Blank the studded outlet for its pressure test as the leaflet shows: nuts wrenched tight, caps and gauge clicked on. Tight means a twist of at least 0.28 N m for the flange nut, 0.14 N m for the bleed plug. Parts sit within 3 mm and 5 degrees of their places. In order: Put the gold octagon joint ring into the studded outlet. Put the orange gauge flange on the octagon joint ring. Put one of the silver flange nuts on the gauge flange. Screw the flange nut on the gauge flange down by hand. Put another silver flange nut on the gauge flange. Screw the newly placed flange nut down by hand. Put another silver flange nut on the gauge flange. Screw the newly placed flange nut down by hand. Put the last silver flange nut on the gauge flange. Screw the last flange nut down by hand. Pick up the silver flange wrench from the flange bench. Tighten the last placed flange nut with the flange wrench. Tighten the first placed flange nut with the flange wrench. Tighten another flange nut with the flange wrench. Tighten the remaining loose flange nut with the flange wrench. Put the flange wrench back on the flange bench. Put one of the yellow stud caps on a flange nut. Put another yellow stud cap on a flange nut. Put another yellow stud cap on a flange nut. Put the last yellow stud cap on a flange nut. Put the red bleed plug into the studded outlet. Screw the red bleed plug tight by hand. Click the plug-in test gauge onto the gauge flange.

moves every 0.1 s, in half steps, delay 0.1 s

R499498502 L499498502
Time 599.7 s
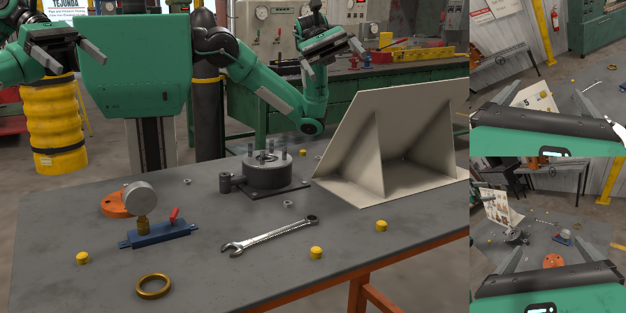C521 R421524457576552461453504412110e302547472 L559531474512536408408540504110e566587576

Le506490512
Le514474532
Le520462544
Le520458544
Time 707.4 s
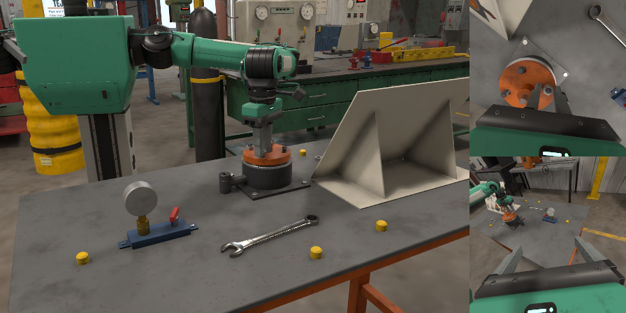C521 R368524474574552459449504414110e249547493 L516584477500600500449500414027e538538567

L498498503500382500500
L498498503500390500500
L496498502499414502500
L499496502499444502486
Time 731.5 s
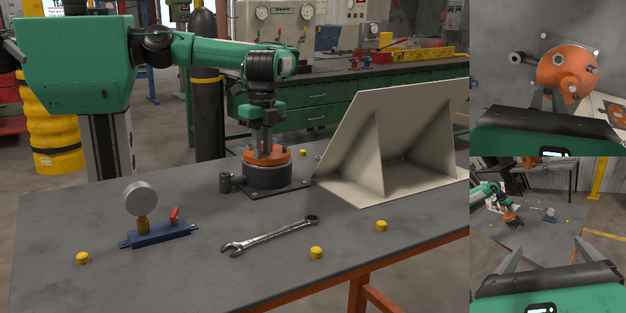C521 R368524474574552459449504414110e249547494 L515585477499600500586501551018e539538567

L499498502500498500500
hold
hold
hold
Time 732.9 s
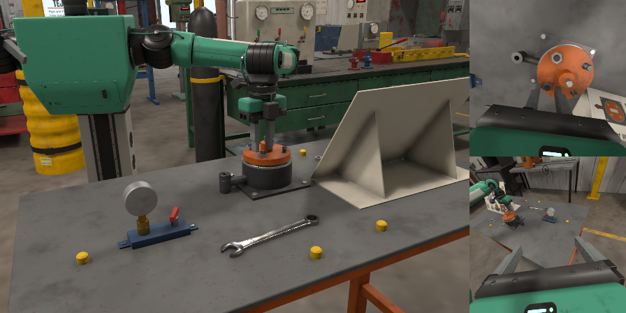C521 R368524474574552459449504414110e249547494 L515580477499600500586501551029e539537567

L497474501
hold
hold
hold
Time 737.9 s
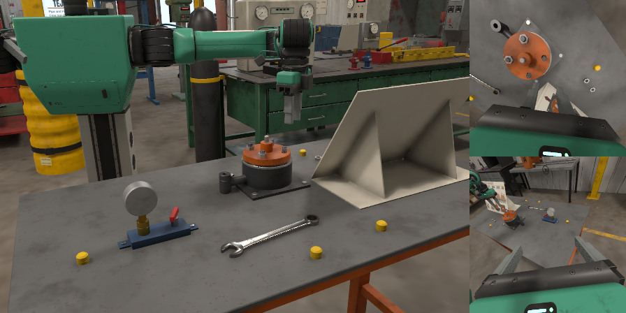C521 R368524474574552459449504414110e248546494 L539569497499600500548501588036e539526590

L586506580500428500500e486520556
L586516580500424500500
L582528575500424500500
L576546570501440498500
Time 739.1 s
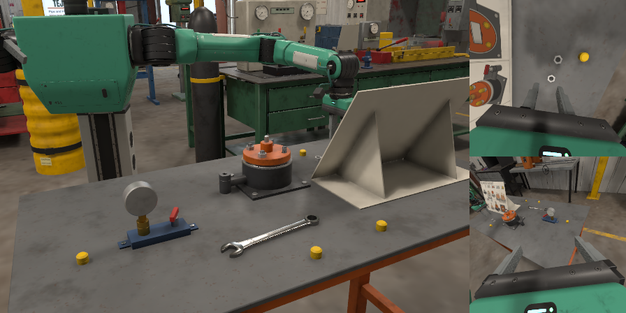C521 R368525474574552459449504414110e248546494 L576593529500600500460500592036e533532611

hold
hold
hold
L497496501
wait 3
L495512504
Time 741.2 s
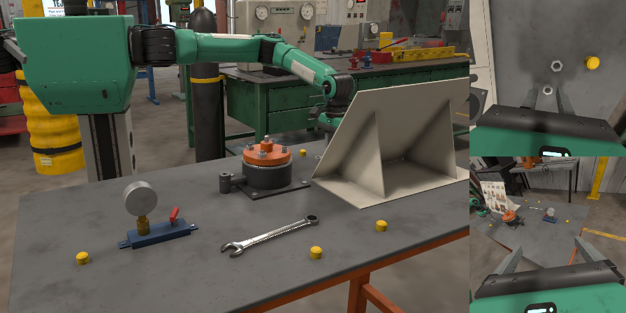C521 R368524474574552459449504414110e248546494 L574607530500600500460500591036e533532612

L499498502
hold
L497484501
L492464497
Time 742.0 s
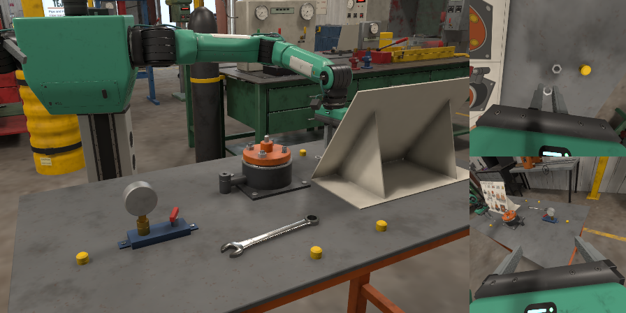C521 R368524474574552459449504414110e248546494 L572600529500600500443500582018e533532613

L456474475499412502500e504500491
L453474473499408502500e504500491
L453470473500406500500e504498491
L455472474500406500500e504498491
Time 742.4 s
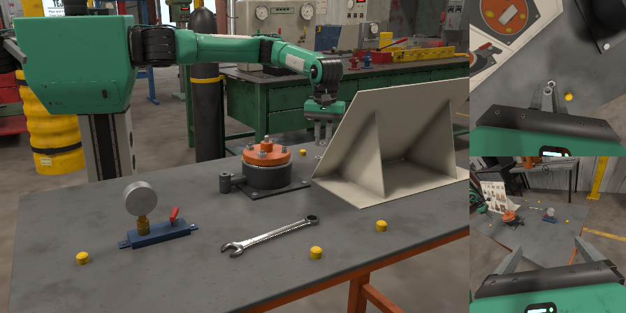C521 R368524474574552459449504414110e248546494 L563595523500600500405500530018e533533612

L455474474499406502500e506500484
L455474474499406502500e506500484
L455474474500406500500e507496483
L455472474500406500500e507494483
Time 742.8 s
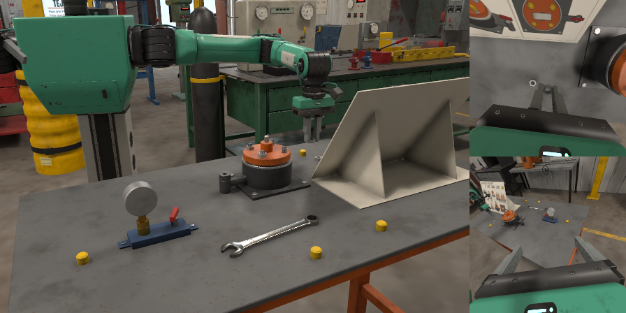C521 R368524474574552459449504414110e249546494 L553589517500600500407500462018e534533609

L453474473499406502500e507496478
L455474474499406502500e507496478
L455474474500406500500e509494472
L455472474500406500500e509492472
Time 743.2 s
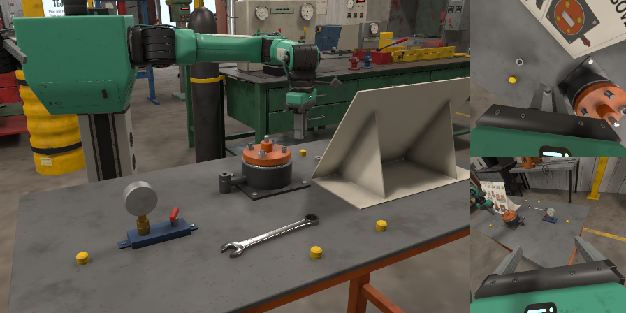C521 R368524474574552459449504414110e248546494 L544584512500600500453500412018e535532605

L455474474501406503500e508494470
L452474475501406503500e508494470
L455474474499408502500
L455472474500408500500
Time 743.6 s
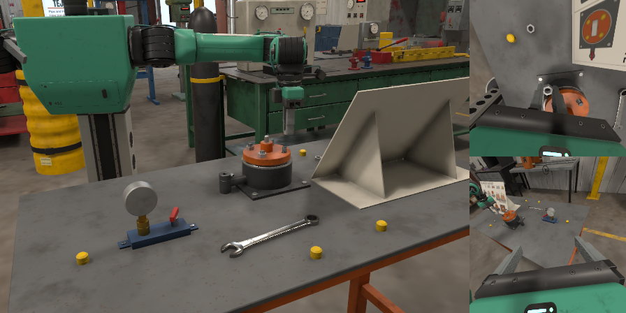C521 R368524474574552459449504414110e249546494 L534579506500600500521500402018e537531600

L456474475499410502500
L458476477499416502500
L466480482500430500500
L475484488502448501500
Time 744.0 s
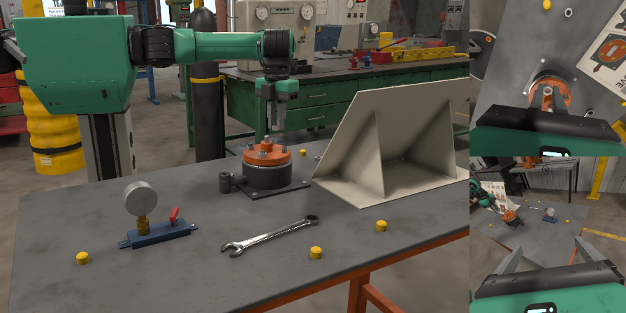C521 R368524474574552459449504414110e249546494 L526574500500600500575500434018e538528593

L483490493499468502500
hold
L498498503500498500500
hold
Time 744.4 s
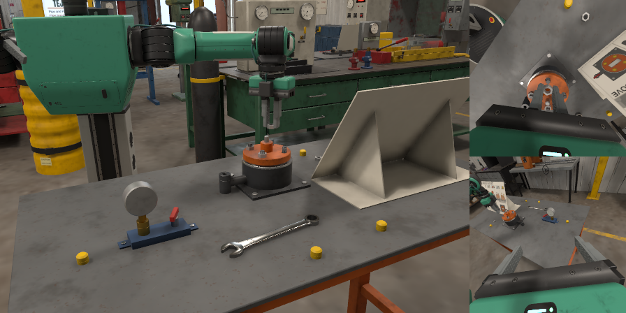C521 R368524474574552459449504414110e249546494 L523573499500600500586500450018e539527591

hold
hold
L500514500
L500530500
L499534502
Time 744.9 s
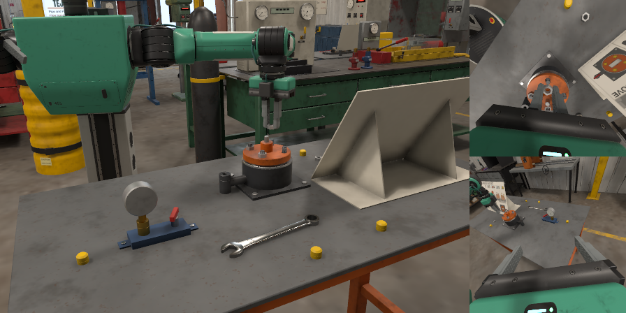C521 R368524474574552459449504414110e249546494 L523574499500600500586500449018e539527591

L499528502
L499520502
L497512501
L497508501
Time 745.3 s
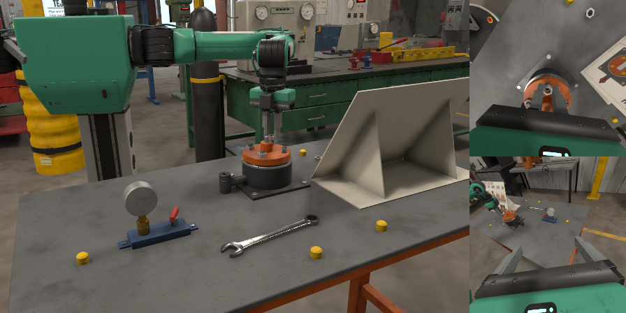C521 R368524474574552459449504414110e249546494 L524581499500600500586500449018e539527591

L499508502
L498504503
hold
hold
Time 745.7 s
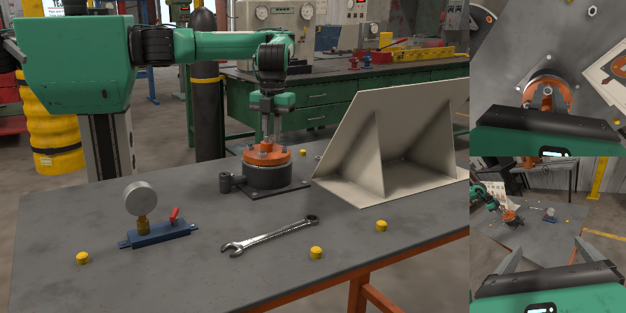C521 R368524474574552459449504414110e249546494 L524583499500600500586500449018e539527591

hold
hold
L498500503
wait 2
L498500503498538499500e497506498
L499500502498578499500
L499500502501602498500
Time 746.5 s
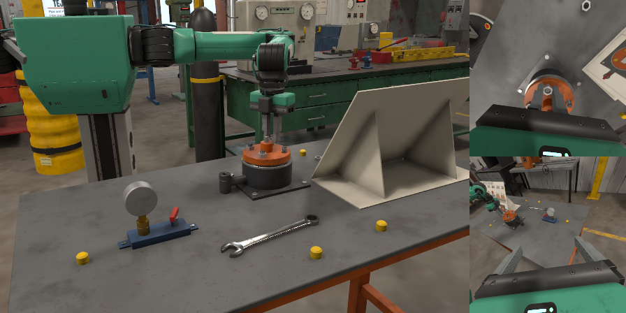C521 R368525474574552459449504414110e249546494 L524583499500600500575500434018e539527591

L499500502501612498500
L499500502499616497500
L499500502499618497500
L498500503499618497500e499502494
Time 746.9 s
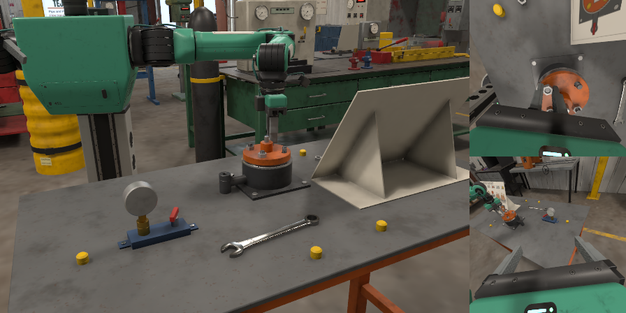C521 R368524474574552459449504414110e249546494 L524583498500600500514500401018e539527591

L496500502499616497500
L496500502501618498500
L496500502501618498500
Re499502502 L496500502501618498500e499504497
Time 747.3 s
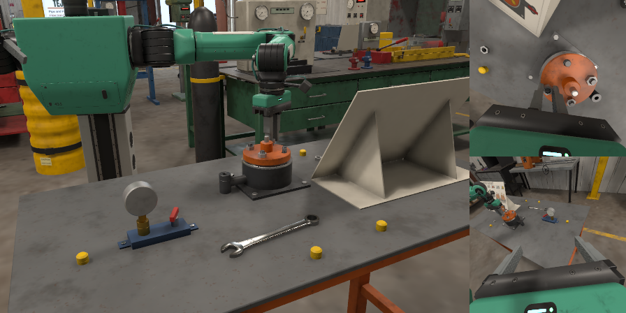C521 R368524474574552459449504414110e249546494 L524583498500600500426500433018e539527590

L497500505501618498500
L497500505501616498500
L497500505501618498500
L497500505501616498500
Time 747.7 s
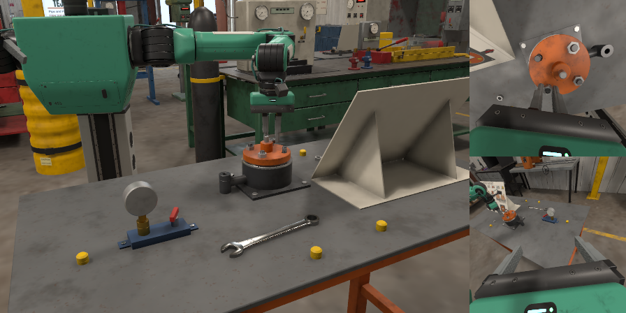C521 R368524473574552459449504414110e249546494 L523583498500600500401500513018e539527590

L497500505501618498500
L497500505501618498500e498502496
L497500505499616497500
L498500506499616497500
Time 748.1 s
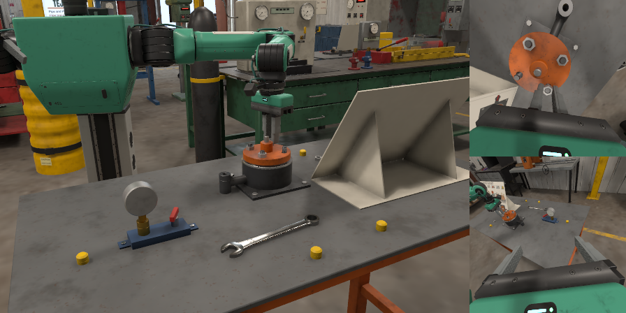C521 R368525474574552459449504414110e249546494 L523583498500600500445500584018e539527591

L498500506501618498500
L498500506501618498500
L498500506501618498500e497506498
L499500504501616498500
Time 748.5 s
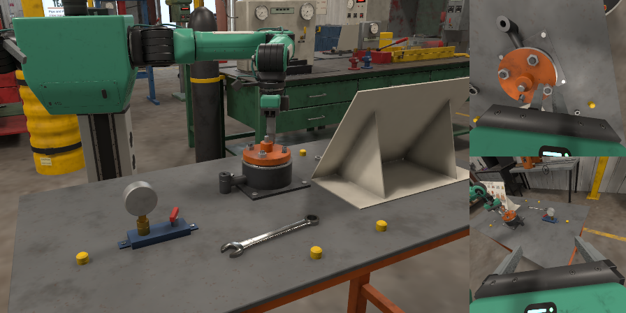C521 R368524474574552459449504414110e249546494 L523583498500600499528501596018e539527591

L499500504501618498500
L499500504499618497500
L499500504499612497500
L499500504501588498500
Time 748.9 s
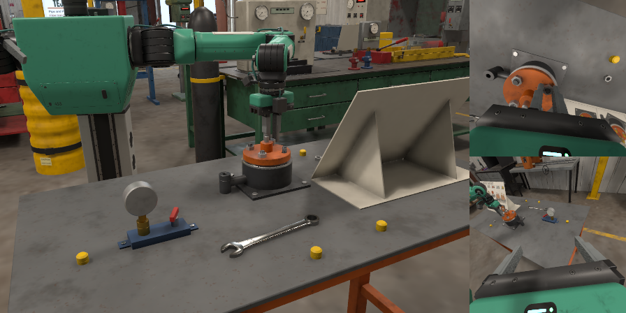C521 R368524474574552459449504414110e249547493 L523583499499600499587501550018e539527591

L499500504501558498510
L499500504501530498509
hold
hold
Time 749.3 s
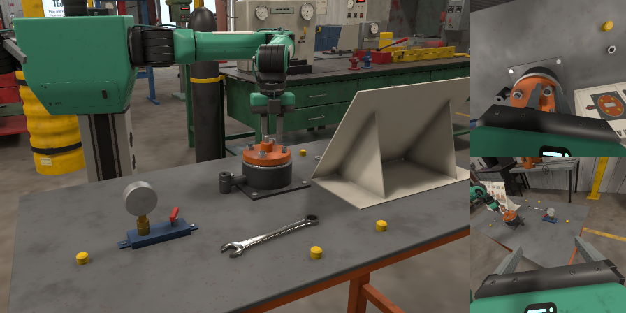C521 R368524474574552459449504414110e249547493 L524584499500600500600500504027e539527591

hold
hold
hold
L497496501500462500500
L497496501499422502500
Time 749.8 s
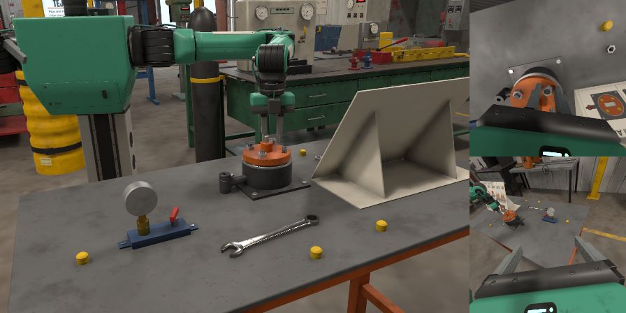C521 R368524474574552459449504414110e249547494 L524584499500600500600500505027e539527591

Re499502502 L497498501499398502500e501506496
L497498501500390500500
L498496499500386500500
L498500503500384500500
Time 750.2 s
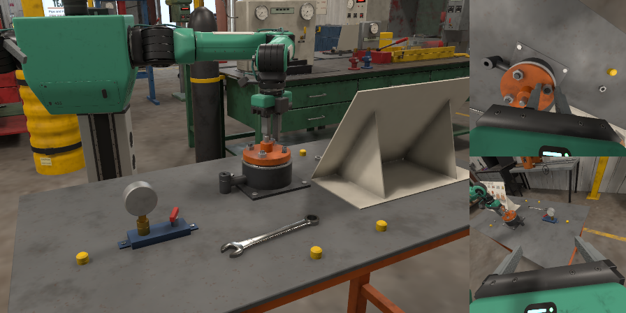C521 R368524474574552459449504414110e249547494 L523583498500600500575500566027e539528591

L498498503499384502500
L498498503499384502500
L499496502499382502500e498502499
L497498501500384500500
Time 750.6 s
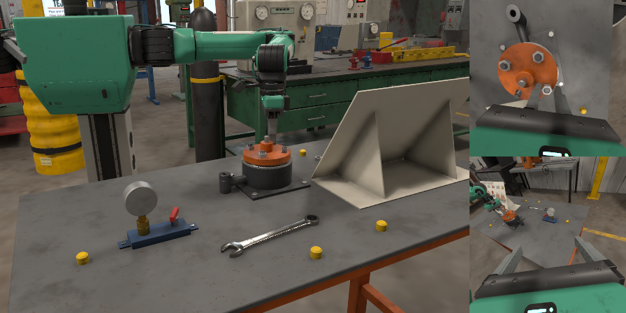C521 R368524474574552459449504414110e249547494 L523584499500600500488500599027e539527591

L497498501500384500500
L499498502500384500500
L499496502499384502500e499502497
L498496503499384502500
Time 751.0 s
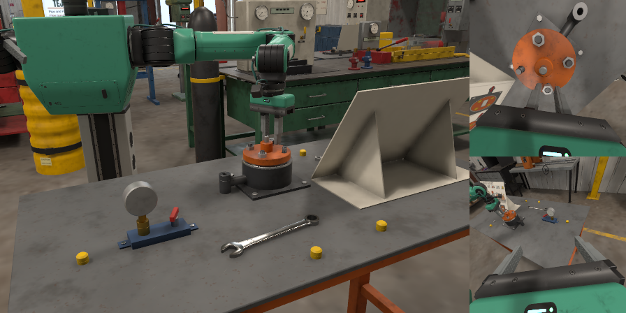C521 R368524474574552459449504414110e249547494 L524584499500600500417500555027e539527591

L498498503500386500500
L497498501500386500500
L497498501500384500500
Re499502502 L499498502500384500500e499506497
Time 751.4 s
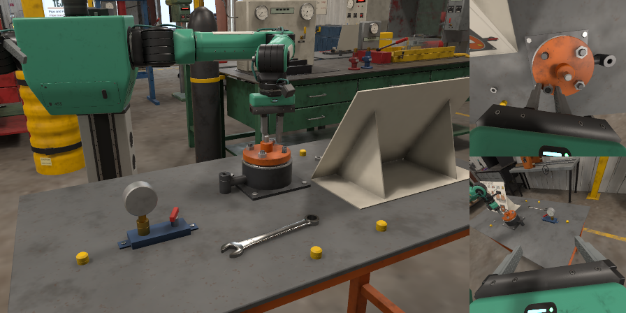C521 R368524474574552459449504414110e249547493 L523584498500600500403500474027e539527591

L498498503500384500500
L497496501497384501500
L498498503499384502500
L499496502500384500500
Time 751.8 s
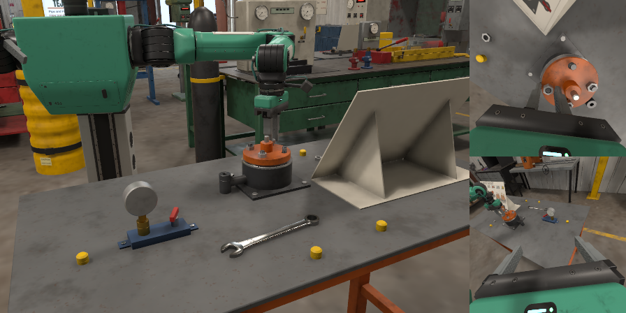C521 R368524474574552459449504414110e249547494 L523584499500600500447500415027e539528591

L499498502502384501500
L497498501499388502500
L496498502499414502500
L498498503500444500486e498506496
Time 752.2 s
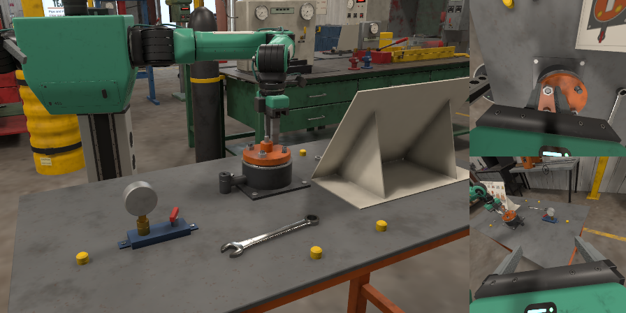C521 R368524473574552459449504414110e249547494 L523584498500600500537500407027e539527591

L499496502500472500500
L498496503500490500500
L498496503500498500500
L498496503500506500500
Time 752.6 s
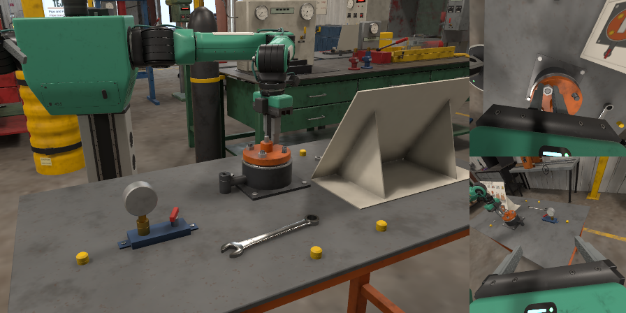C521 R368524473574552459449504414110e249547493 L524584498500600500554500416018e539528591

L498496503500538500500
L498496503501574498500
L498498503501600498500
L498498503501612498500
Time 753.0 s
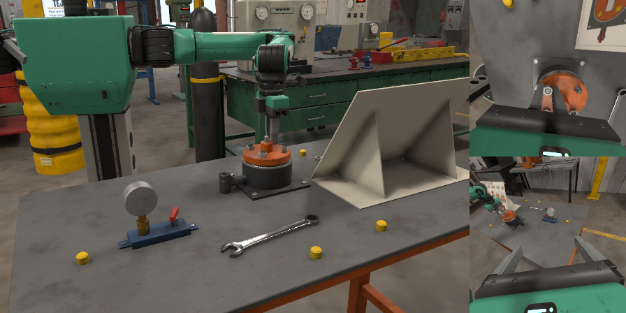C521 R368524473574552459449504414110e249547493 L524584498500600500520500402018e539528591

L498498503501616498500
L497498505499616497500
Re499502502 L497498505499616497500e499506497
L497498505501618498500
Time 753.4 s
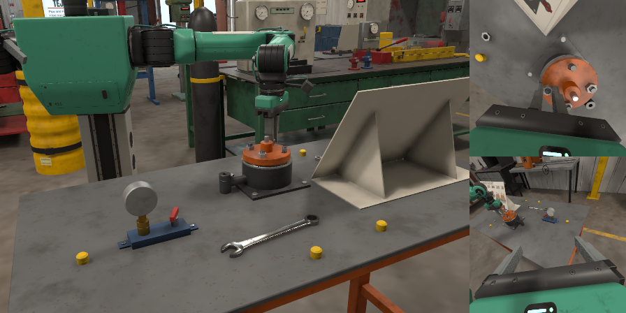C521 R368525473574552459449504414110e249547493 L524584498500600500440500420018e539527591

L497498505501618498500
L497498505501618498500
L497498505501618498500
L498498506501616498500
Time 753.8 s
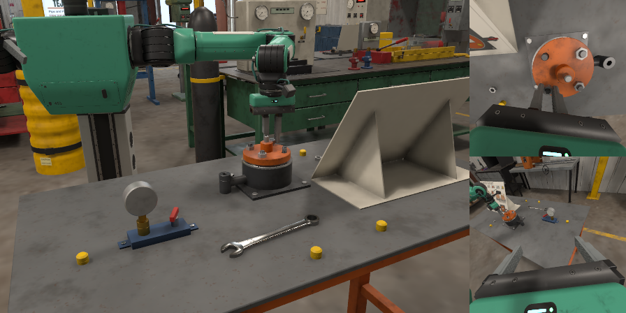C521 R368525473574552459449504414110e249547494 L523584498500600500400500493018e539527591

L498498506501618498500
L498498506499618497500e498506496
L499498504499616497500
L499496504499616497500
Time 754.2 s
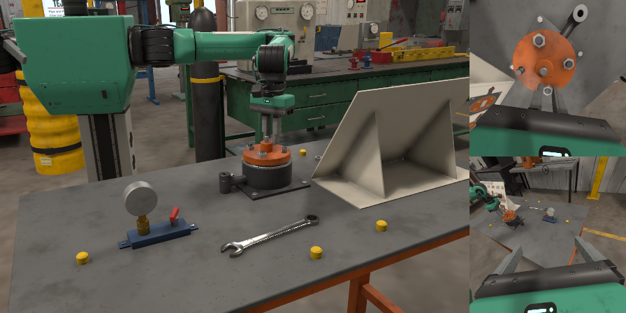C521 R368525473574552459449504414110e249547493 L523584498499600499430500571018e539527591

L499498504499616497500
L499498504499618497500
L499498504499618497500
L499498504499616497500
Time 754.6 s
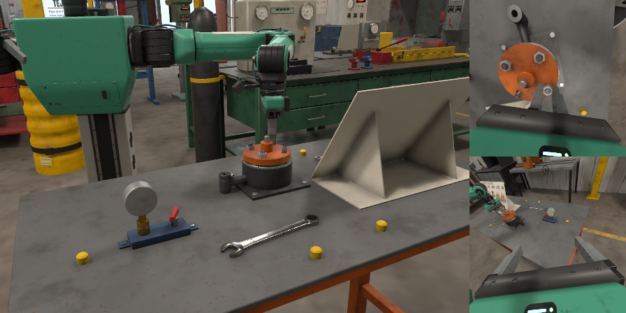C521 R368524474574552459449504414110e249547493 L523584498499600500508501600018e539527591

Re502502501 L499498504499616497500e501504496
L499498504499616497500
L499496504499618497500
L498496503499614497500
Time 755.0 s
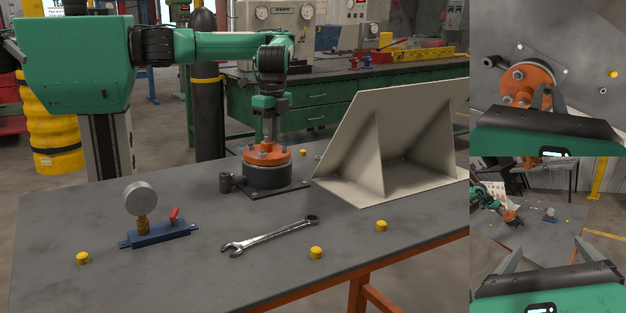C521 R368524474574552459449504414110e249547493 L523584498499600500580501560018e539527591

L498496503499588497500
L498496503499558497510
L498496503501530498509
L499498502501512498500
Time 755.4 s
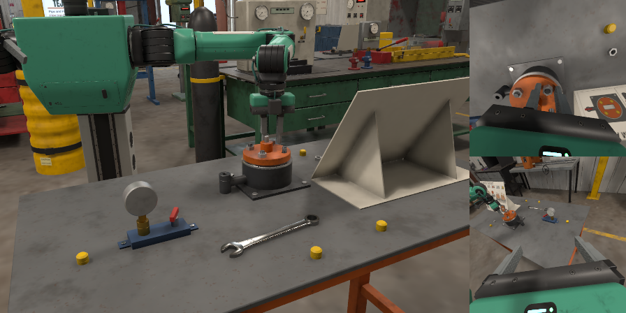C521 R368524474574552459449504414110e249547493 L523584499499600500600501510028e539527591

hold
hold
hold
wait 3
L499496502499462502500
